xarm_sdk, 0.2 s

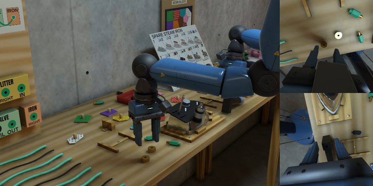R 465 -76 95, -5 26 -96, 98 17 0, 48. L 393 411 72, 0 -1 -100, -26 -97 1, 46. Base. Camera -308 1007 536, 73 -60 -33, -64 -77 -2
right.set_servo_cartesian([464.8, -76.2, 95.0, -179.8, -15.4, 99.9])
right.set_gripper_position(436)
left.set_servo_cartesian([393.3, 411.0, 72.0, 179.5, 0.2, -15.1])
left.set_gripper_position(416)
base.move(0.0, 0.0, 0.0)

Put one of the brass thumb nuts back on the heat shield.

right.set_servo_cartesian([464.9, -76.4, 94.9, -179.8, -15.3, 99.9])
left.set_servo_cartesian([390.3, 419.4, 69.7, 180.0, 0.2, -12.1])
base.move(-0.1, 0.0, 0.0)
